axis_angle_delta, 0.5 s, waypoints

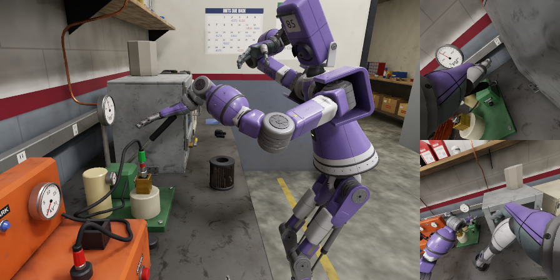R 316 -27 1350, 27 71 -65, 94 -32 4, 96, tips 15 -12 123, 21 106 124, 4 106 125, -13 107 122. L 650 181 1100, 19 0 -98, -98 0 -19, 28, tips 56 -104 74, 26 -141 100, 4 -153 102, -17 -145 97. Camera 491 1111 1388, 0 -95 -31, -100 0 0

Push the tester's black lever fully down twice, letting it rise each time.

right position: 0.0 0.1 0.0; rotation: -0.07 0.91 -0.40 0.1
left position: -3.1 1.4 5.7; rotation: -0.22 -0.95 0.23 1.2; gripper: 2.8; thumb: -0.1 0.0 0.0; index: 0.1 -0.2 -0.3; middle: 0.0 0.0 0.0; ring: 0.0 0.0 0.0
